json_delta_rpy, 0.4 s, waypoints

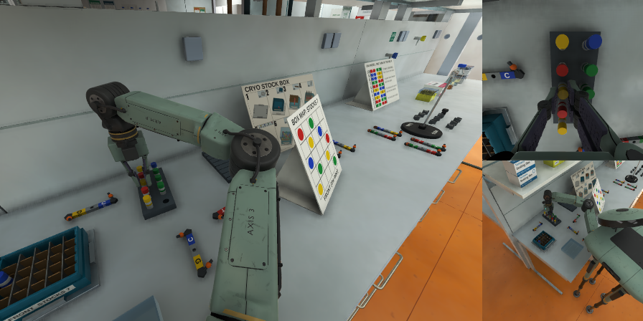R 765 91 68, 0 0 -100, 15 -99 0, 16. Base. Camera 238 -32 452, 76 -30 -57, -36 -93 0

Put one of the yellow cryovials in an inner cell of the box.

{"arm": {"position": {"x": -10.6, "y": 8.5, "z": 55.2}, "rotation": {"roll": 0.1, "pitch": 0.0, "yaw": 0.2}, "grip": 0.09}, "base": {"forward": -0.1, "left": 0.1, "turn_left": 0.0}}
